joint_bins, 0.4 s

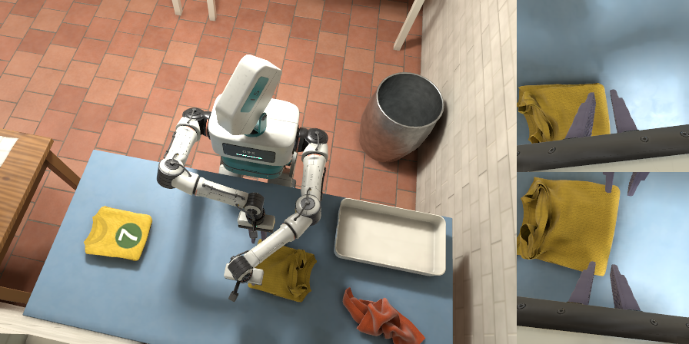R joints 115 1 -101 93 101 -72 90, 430 96 63, 24 12 -96, 1 -99 -12, 30. L joints 104 5 -101 48 -77 96 42, 588 87 63, 0 9 -100, 0 -100 -9, 30. Torso joints 208. Base. Camera 785 152 1536, -40 -7 -91, -19 98 1

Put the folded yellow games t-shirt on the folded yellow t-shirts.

127 127 127 128 127 128 129 59 126 129 127 129 127 126 129 59 128 128 128 128
